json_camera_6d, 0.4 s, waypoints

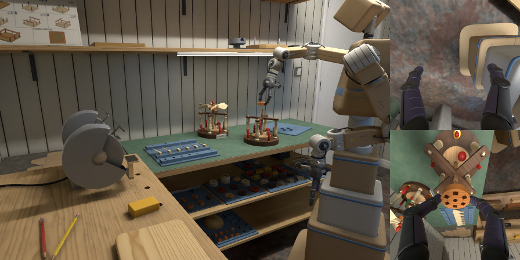R 421 -172 1617, -29 95 15, 26 23 -94, 51, tips 0 -33 146, 0 34 146. L 522 285 1138, 2 97 24, 55 -21 81, 126, tips 0 75 146, 0 -74 147. Base. Camera 1263, -1 -97 -24
{"right": {"position": [0.421, -0.172, 1.617], "rotation": [0.921, 0.231, 0.315, 0.263, 0.228, -0.937], "gripper": 0.051, "thumb": [0.000, -0.033, 0.146], "index": [0.000, 0.034, 0.146]}, "left": {"position": [0.522, 0.285, 1.138], "rotation": [-0.837, -0.118, 0.534, 0.546, -0.209, 0.811], "gripper": 0.126, "thumb": [0.000, 0.075, 0.146], "index": [0.000, -0.074, 0.147]}, "base": [0.000, 0.000, 0.000]}

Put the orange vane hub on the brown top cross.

{"right": {"position": [0.421, -0.159, 1.621], "rotation": [0.921, 0.231, 0.314, 0.262, 0.228, -0.938], "gripper": 0.036, "thumb": [0.000, -0.008, 0.138], "index": [0.000, -0.003, 0.133]}, "left": {"position": [0.523, 0.284, 1.138], "rotation": [-0.837, -0.119, 0.534, 0.547, -0.209, 0.811], "gripper": 0.126, "thumb": [0.000, 0.075, 0.146], "index": [0.000, -0.074, 0.147]}, "base": [0.000, 0.000, 0.000]}
